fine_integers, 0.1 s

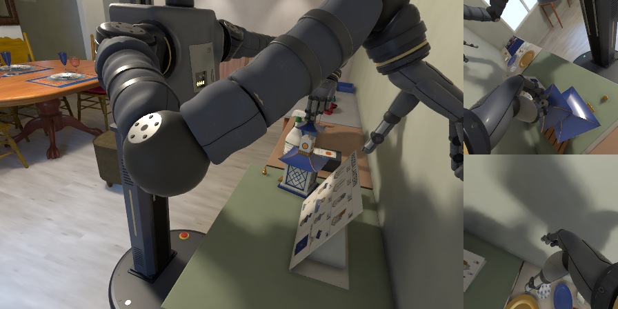R 593 -228 435, 0 0 -100, 100 0 0, 96, tips 15 -12 123, 21 106 124, 4 106 125, -13 107 122, -28 104 102. L 396 295 288, 3 -3 -100, 19 98 -2, 11, tips 15 -34 124, 24 -61 125, 6 -59 125, -10 -43 56, -22 -42 51. Base. Camera 482 -662 607, -33 82 -47, 91 40 6
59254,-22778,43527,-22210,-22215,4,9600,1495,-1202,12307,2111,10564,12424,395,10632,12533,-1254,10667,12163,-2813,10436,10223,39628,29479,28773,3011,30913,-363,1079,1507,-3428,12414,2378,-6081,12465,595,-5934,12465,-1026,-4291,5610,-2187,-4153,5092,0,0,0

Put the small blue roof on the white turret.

59256,-22782,43528,-22212,-22216,1,9600,1492,-1200,12307,2112,10562,12425,393,10631,12533,-1256,10666,12164,-2815,10434,10224,39634,29486,27683,3419,30917,-357,5,1708,-5130,11804,2178,-5058,12083,591,-5356,12190,-1062,-4240,5582,-2145,-4153,5083,-1,1,1
